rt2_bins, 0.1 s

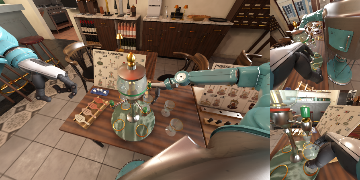R 411 -254 126, -21 61 -77, 95 32 0, 53, tips 15 7 125, 24 77 125, 6 75 126. L 420 105 328, -46 13 -88, 26 97 1, 34, tips 15 -13 111, 16 -81 111, 6 -43 74. Base. Camera 149 -36 573, 60 -30 -74, -45 -89 0

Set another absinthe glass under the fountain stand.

0 128 129 128 128 128 129 151 128 128 128 128 128 128 128 128 128 128 128 128 128 128 128 164 128 128 128 128 128 128 128 128 128 128 128 128
